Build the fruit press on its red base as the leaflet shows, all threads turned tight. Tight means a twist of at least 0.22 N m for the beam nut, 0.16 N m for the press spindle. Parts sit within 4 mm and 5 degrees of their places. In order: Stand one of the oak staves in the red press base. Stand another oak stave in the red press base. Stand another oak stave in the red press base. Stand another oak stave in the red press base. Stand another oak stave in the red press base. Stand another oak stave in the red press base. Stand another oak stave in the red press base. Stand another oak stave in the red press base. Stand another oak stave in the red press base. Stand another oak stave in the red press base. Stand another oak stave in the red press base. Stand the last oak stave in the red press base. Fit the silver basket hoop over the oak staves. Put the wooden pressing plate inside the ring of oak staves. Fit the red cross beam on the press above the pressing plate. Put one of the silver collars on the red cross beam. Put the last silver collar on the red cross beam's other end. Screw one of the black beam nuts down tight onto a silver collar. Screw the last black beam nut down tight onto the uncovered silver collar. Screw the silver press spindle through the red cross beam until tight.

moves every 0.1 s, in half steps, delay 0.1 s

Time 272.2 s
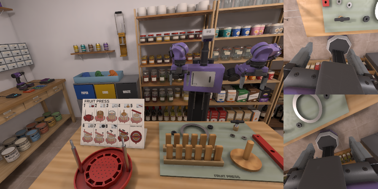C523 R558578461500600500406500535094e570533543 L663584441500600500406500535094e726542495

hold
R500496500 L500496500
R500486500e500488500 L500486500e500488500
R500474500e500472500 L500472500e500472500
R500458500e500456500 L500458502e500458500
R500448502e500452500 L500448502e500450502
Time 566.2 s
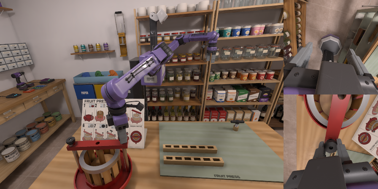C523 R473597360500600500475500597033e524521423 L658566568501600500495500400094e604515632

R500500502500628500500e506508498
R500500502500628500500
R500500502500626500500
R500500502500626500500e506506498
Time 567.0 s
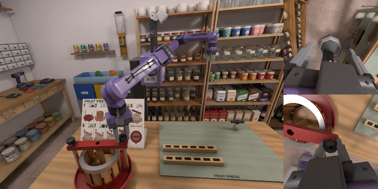C523 R473597360500600500592500539033e526523422 L658566568501600500495500400094e604515632

hold
hold
R500500502500500500515
hold
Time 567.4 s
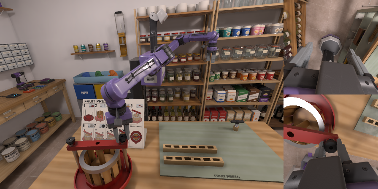C523 R473597360500600500593500536033e526523422 L658566568501600500495500400094e604515632

hold
hold
R500500498500474500500
R500500498500430500500
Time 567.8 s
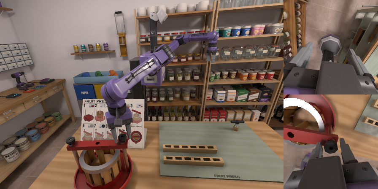C523 R473597360500600500593499537048e526523422 L658566568501600499495500400094e604515632

R500500500500392500500e498498502
R500498502500374500500
R500498502500372500500
R500498500500372500500e496496500
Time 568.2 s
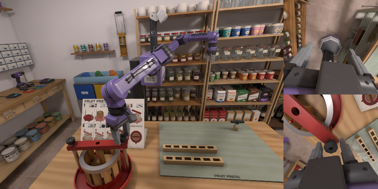C523 R473597360500600500550500587048e526523423 L658566568501600500495500400094e604515632

R500500500500372500500
R500500500500370500500
R500500500500370500500e496494502
R500500500500372500500
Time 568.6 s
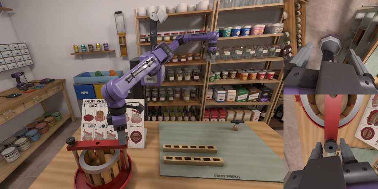C523 R473597360500600500469500595048e525521423 L658566568501600500495500400094e604515632

R500500500500372500500
R500500500500372500500
R500500500500370500500e496492504
R500500502500370500500
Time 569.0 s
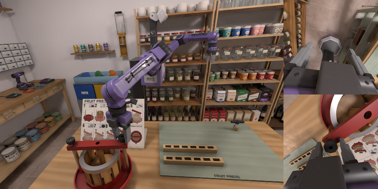C523 R473597360500600500409500541048e523519424 L658566568501600499495500400094e604515632

R500498500500372500500
R500498500500372500500
R500498500500372502500e492492504
R500500502500372502500
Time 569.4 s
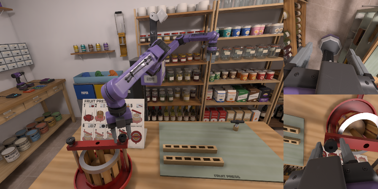C523 R473597360500600500409500459048e521517425 L658566568501600499495500400094e604515632

R500500500500372500500
R502500500500372500500e486488504
R500500500500370500500
R500500500500370500500
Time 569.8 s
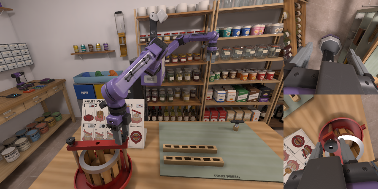C523 R473597360500600500469500405048e519515426 L658566568501600499495500400094e604515632

R500500500500390500500e486490506
R500500502500424500500
R500500502500458500500
hold
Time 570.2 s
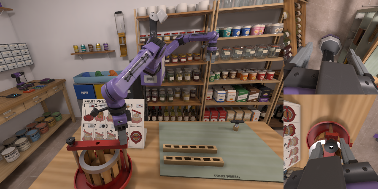C523 R473597360500600500532500405048e517514426 L658566568501600499495500400094e604515632

hold
hold
R500500500500500500475
hold
